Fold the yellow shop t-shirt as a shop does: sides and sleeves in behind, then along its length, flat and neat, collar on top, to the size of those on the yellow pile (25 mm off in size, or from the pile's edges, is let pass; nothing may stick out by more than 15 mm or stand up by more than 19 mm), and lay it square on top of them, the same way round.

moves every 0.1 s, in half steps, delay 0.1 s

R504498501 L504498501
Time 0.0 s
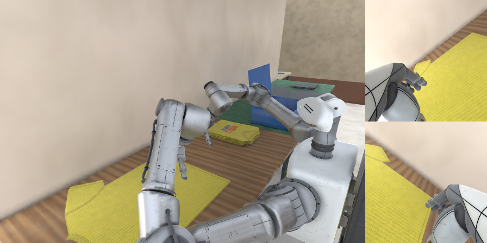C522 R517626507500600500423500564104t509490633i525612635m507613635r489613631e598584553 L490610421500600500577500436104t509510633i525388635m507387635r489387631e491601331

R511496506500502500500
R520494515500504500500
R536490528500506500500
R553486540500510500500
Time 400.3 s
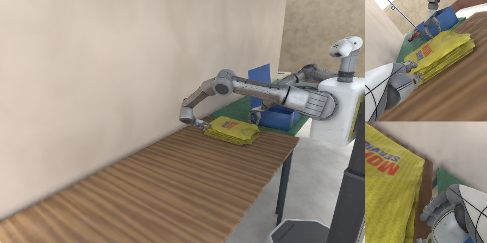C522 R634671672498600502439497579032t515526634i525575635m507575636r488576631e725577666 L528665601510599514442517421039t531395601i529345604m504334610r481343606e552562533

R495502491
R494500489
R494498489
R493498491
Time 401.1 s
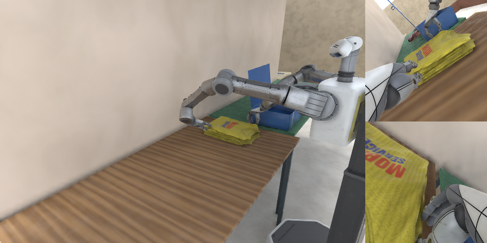C522 R631672668498600503439497579032t515526634i525575635m507575636r488576631e722578666 L528665601510599514442517421039t531395601i529345604m504334610r481343606e552562533

R497498493
hold
hold
hold
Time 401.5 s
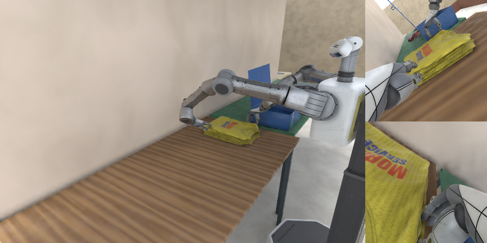C522 R630672667498600503439497579032t515526634i525575635m507575636r488576631e721579666 L528665601510599514442517421039t531395601i529345604m504334610r481343606e552562533

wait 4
R506498503
R509496507
R513490510
R512484512
R511474510
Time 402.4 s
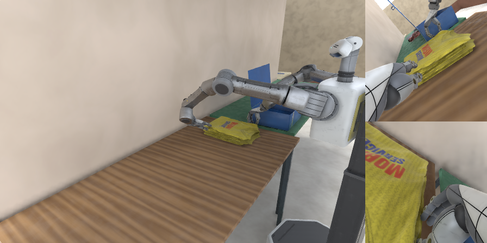C522 R631672669498600503439497579032t515526634i525575635m507575636r488576631e722578666 L528665601510599514442517421039t531395601i529345604m504334610r481343606e552562533

R507466505
R504464499
R501466494
R499466492
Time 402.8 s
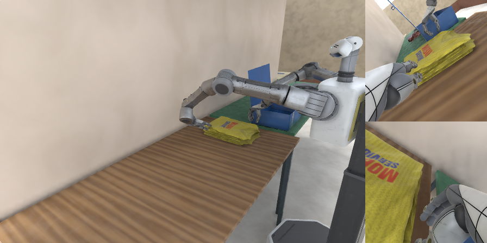C522 R633666671498600503439497579032t515526634i525575635m507575636r488576631e725574666 L528664601510599514442517421039t531395601i529345604m504334610r481343606e552562533

R498468490
R498470490498496498500
R498472490496492497500e496478497
R498474490496490497500
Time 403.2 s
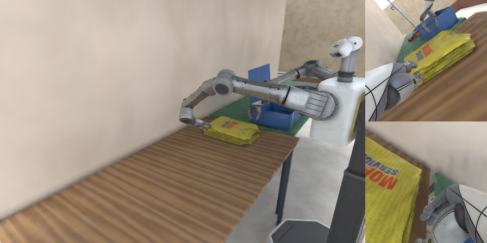C522 R632659669498600502438497578032t515526634i525575635m507575636r488576631e726570666 L528665601510599514442517421039t531395601i529345604m504334610r481343606e552562533

R498476490496490497500
R498480490495490495500
R498482490494492497500
R497486491496494497500
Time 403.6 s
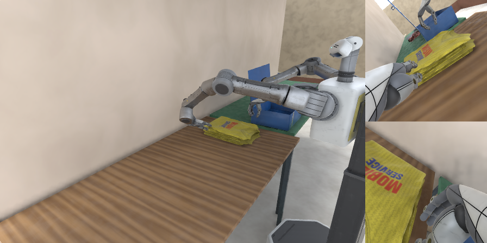C522 R632654667501600499432501574032t515526634i525575635m507575636r488576631e726566665 L528664601510599514442517421039t531395601i529345604m504334610r481343606e552562533

R499492494498496498500
R501496496
R502498498500498500500
R502498498
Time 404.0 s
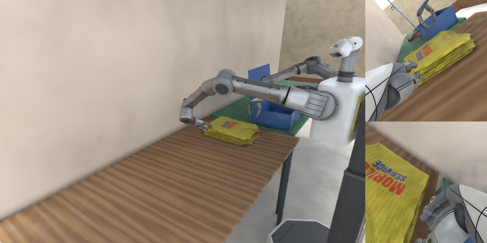C522 R631652665503600498430504571032t515526634i525575635m507575636r488576631e726564665 L528665601510599514442517421039t531395601i529345604m504334610r481343606e552562533

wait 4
R502500498
hold
hold
hold
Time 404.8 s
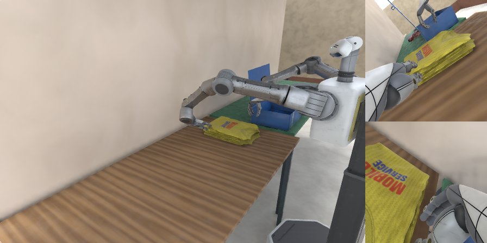C522 R631652665503600498430504571032t515526634i525575635m507575636r488576631e726564665 L528665601510599514442517421039t531395601i529345604m504334610r481343606e552562533

R499498494498502500500
R496498487496502497500
R491500482495504495500
R489502478493506493500
R487506476491506493500
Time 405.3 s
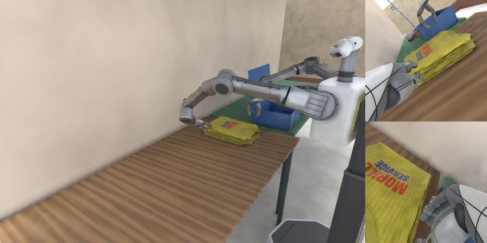C522 R630652664504600496430506572032t515526634i525575635m507575636r488576631e724565665 L528664601510599514442517421039t531395601i529345604m504334610r481343606e552562533

R487508476491506493500
R489510478491506493500
R489512478491506493500
R489516482491506493500
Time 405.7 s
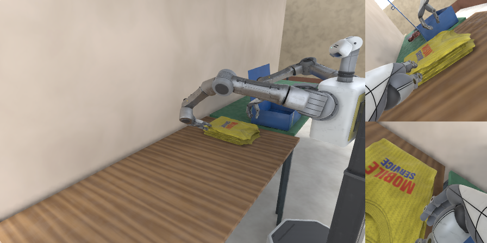C522 R627654658510599488435516574032t515526634i525575635m507575636r488576631e718566665 L528665601510599514442517421039t531395601i529345604m504334610r481343606e552562533

R490518484491506491500
R490518486491506493500
R492520487491504493500
R494524487
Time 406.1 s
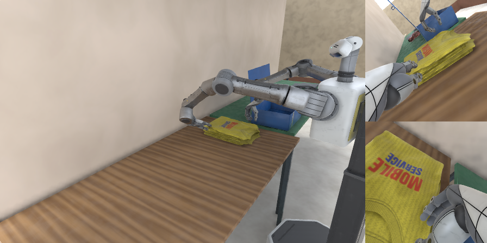C522 R625658655515597481439524576032t515526634i525575635m507575636r488576631e711569664 L528665601510599514442517421039t531395601i529345604m504334610r481343606e552562533

R495528491
R497524493
R499520496
R500518498
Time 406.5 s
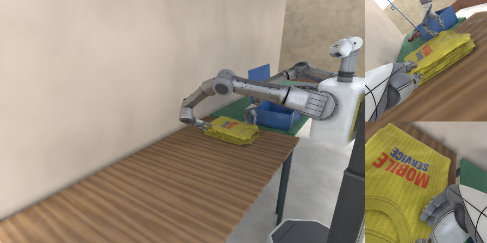C522 R623664652517596478441528576032t515526634i525575635m507575636r488576631e708573664 L528665601510599514442517421039t531395601i529345604m504334610r481343606e552562533

R502518498
R502516498
R502512498
R502508498500502500500
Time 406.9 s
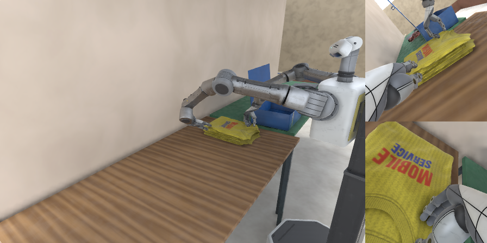C522 R623668652517596478441528576032t515526634i525575635m507575636r488576631e707575664 L528665601510599514442517421039t531395601i529345604m504334610r481343606e552562533

R504506499
R506504501
R508502503
R507502505m500501499
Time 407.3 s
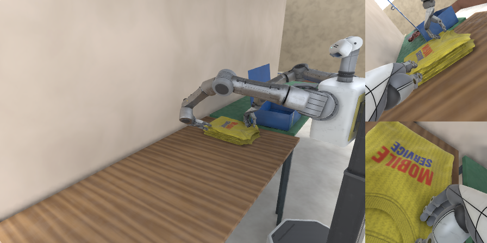C522 R623669652517596478441527576031t515526634i525574635m507574635r488576631e707576664 L528665601510599514442517421039t531395601i529345604m504334610r481343606e552562533

R509502505500500500500
R509502505
R509502505m499502501
R509502505
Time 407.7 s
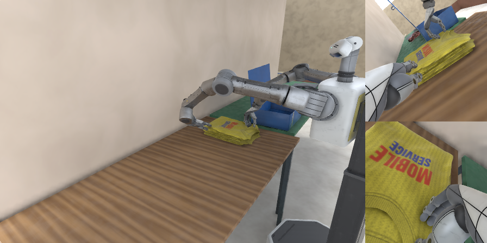C522 R624669653517596478441527576031t515526634i525574635m507574634r488576631e708576664 L528665601510599514442517421039t531395601i529345604m504334610r481343606e552562533

R509502505i500502501
Rm500502501r501499500
Ri500503501
hold
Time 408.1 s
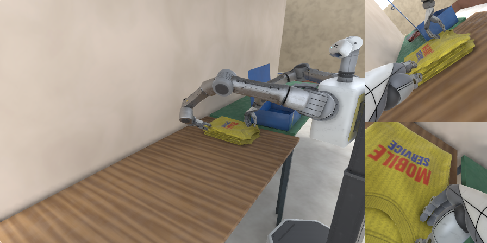C522 R624669654517596478441527576031t515526634i525573635m506575635r489575631e709576664 L528665601510599514442517421039t531395601i529345604m504334610r481343606e552562533

hold
R508502503i500504500r499500500
R509502505
R509502505m501502501
R507502505r500501500
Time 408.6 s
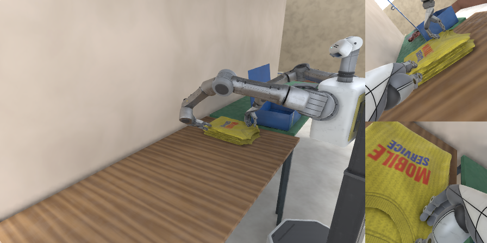C522 R625669655517596478441527576032t515526634i525574635m506575635r489575631e709576664 L528665601510599514442517421039t531395601i529345604m504334610r481343606e552562533

hold
Ri500503501
hold
Rm499502501
hold
R504496501
R504492501i500504501
R502484498m500501501
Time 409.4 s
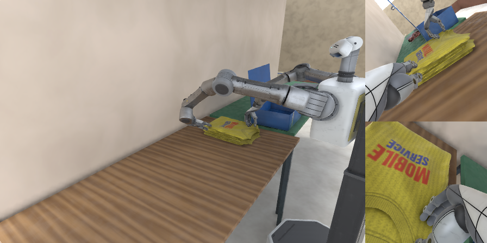C522 R625669655517596478441527576032t515526634i525575635m506575635r489576631e710576664 L528665601510599514442517421039t531395601i529345604m504334610r481343606e552562533

R502478498
R502478498i499500500
R502478498i500497499m500499499
R504472501
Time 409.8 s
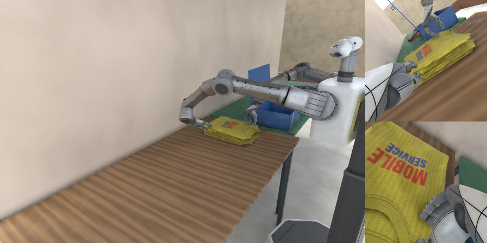C522 R625666655517596478441527576035t515526634i525578636m506576636r489576631e710574664 L528665601510599514442517421039t531395601i529345604m504334610r481343606e552562533

R506464503m500499499
R505460505
R507458505e508478499
R507458505e508478499
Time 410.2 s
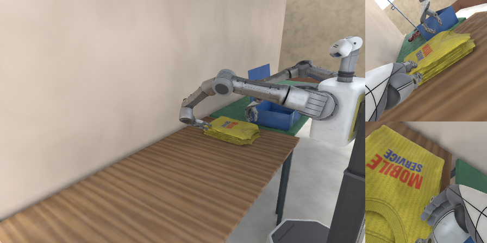C522 R626660656517596478441527576033t515526634i525575635m506575635r489576631e712570664 L528665601510599514442517421039t531395601i529345604m504334610r481343606e552562533

R507458507e510480500
R509458509e509480497
R511458510e510480498
R510458512e514488500
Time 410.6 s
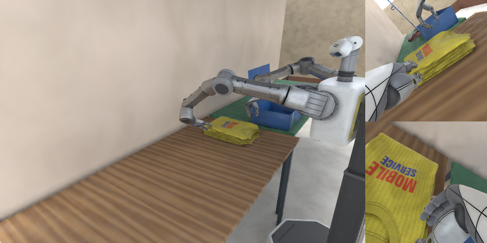C522 R627650658517596478441527576032t515526634i525575635m506575635r489576631e715564664 L528665601510599514442517421039t531395601i529345604m504334610r481343606e552562533

R510458512e514488500
R512462512e512490500
R512464514e512486498
R510474512
